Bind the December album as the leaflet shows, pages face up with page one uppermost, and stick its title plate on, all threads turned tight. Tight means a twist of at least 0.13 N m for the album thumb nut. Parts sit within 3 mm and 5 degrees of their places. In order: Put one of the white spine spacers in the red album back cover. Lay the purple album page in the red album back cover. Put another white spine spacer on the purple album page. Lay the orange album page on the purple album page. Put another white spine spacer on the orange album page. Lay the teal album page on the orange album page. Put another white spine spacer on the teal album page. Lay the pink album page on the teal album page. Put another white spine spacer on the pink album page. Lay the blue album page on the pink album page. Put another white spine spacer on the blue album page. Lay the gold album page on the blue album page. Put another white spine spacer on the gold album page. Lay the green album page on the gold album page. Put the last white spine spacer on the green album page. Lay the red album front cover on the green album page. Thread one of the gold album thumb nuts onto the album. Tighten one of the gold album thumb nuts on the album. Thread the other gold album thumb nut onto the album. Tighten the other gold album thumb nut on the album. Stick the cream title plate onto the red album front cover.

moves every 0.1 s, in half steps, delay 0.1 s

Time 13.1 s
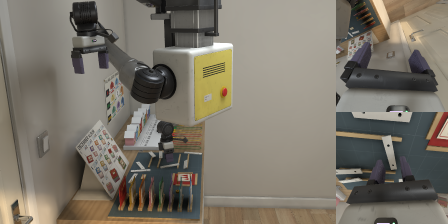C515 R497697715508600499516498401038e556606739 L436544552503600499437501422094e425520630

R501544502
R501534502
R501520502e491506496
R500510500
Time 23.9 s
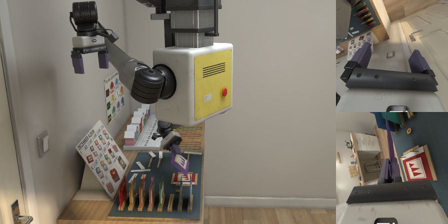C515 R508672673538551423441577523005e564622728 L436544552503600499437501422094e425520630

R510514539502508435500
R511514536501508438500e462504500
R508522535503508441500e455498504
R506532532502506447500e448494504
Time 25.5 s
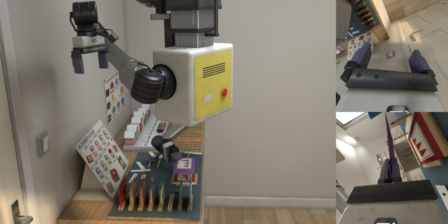C515 R510685685556520419504596527005e548624726 L436544552503600499437501422094e425520630

R502510499
R500512500
R500522500
R500532500
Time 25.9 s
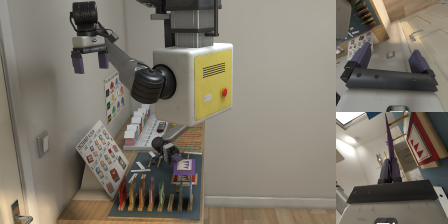C515 R510687685555520419504596527005e547625725 L436544552503600499437501422094e425520630

R500536500
R500534500
R500522500
hold
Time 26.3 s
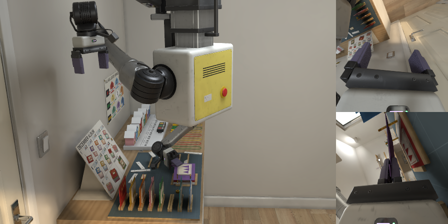C515 R510694685556520419504596527005e544628721 L436544552503600499437501422094e425520630

R500500500
hold
R500500500500500500527
R500500500
hold
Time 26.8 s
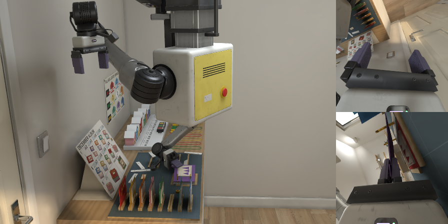C515 R510694685556521419504596527005e544628721 L436544552503600499437501422094e425520630

hold
hold
hold
hold
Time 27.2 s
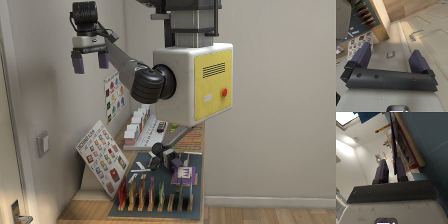C515 R510694685556520419504596527030e544628721 L436544552503600499437501422094e425520630

hold
R499500503500500500522
R498500523
R494498544
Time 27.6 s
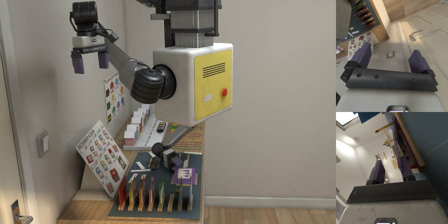C515 R510694686556520419504596527049e543628721 L436544551503600499437501422094e425520630

R490496559501498502500
R485496559502494506500
R471498547504482521500
R455500538508468535484
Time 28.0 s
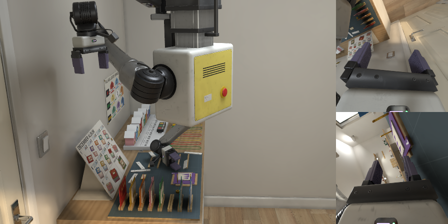C515 R507694697558525423496596528054e538626723 L436544552503600499437501422094e425520630

R442500532510460546500
R438500532509458549500
R438498532510456550500e459468514
R436498533510456550500e465466515
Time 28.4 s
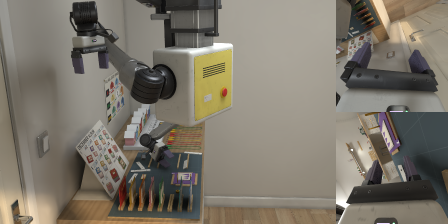C515 R495694704565551444457586527046e529621724 L436544552503600499437501422094e425520630

R434498534510456550500e471468514
R434498534510458550500e478472514
R431498534510458550500
R431498534510456550500
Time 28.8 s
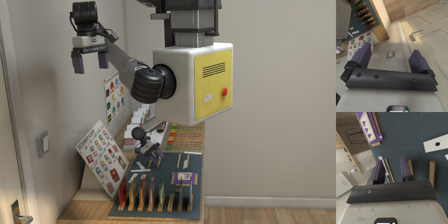C515 R481693711556576468423562514038e524615727 L436544552503600499437501422094e425520630

R430498532510456550500
R429496530510458550500
R429494533510458550500
R430496532510458550500
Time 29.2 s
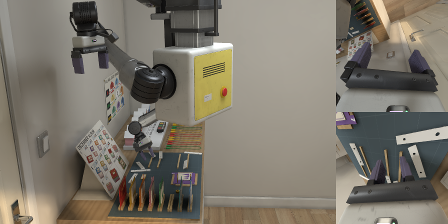C515 R466693718532594488405531490038e523611730 L436544552503600499437501422094e425520630

R445510525510460546500e509490511
R460522516508462542500
R479526508506472532500
R492522503504482521500
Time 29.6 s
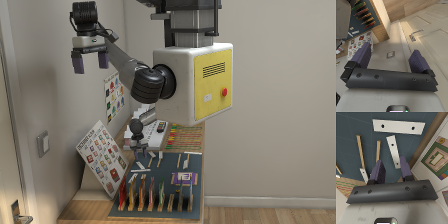C515 R457696722505600499406504466038e526610731 L436544552503600499437501422094e425520630

R498514501
R500506500500498504500
hold
hold
